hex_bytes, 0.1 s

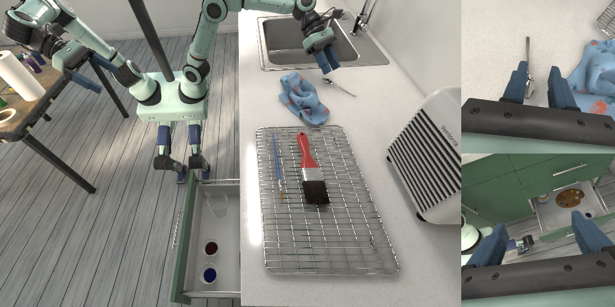R -419 361 596, 74 66 -12, -16 0 -99, 94. L 316 429 682, 41 63 -66, -85 -1 -53, 33. Camera 1222, -6 79 61, 100 7 0

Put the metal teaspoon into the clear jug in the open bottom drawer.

800800800800800800000800800800800800800A6E
